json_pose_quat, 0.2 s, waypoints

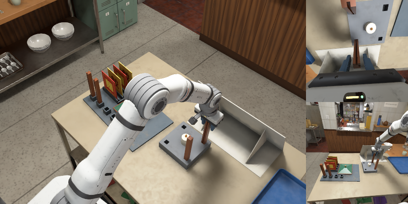R 678 -124 170, 20 -3 -98, 15 99 0, 37. Base. Camera -85 -384 1207, 53 38 -76, 59 -81 1
{"arm": {"position": [0.678, -0.124, 0.170], "rotation": [0.101, 0.076, 0.992, -0.008], "gripper": 0.037}, "base": [0.000, 0.000, 0.000]}

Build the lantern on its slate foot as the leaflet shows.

{"arm": {"gripper": 0.040}}
